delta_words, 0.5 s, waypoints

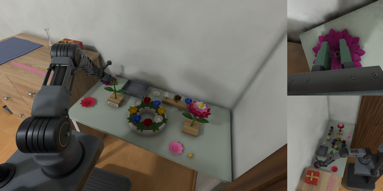R -224 684 899, 40 70 58, 82 1 -57, 21. Camera 720, 3 69 72, 100 -5 0

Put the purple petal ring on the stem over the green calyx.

R down 10 near 1
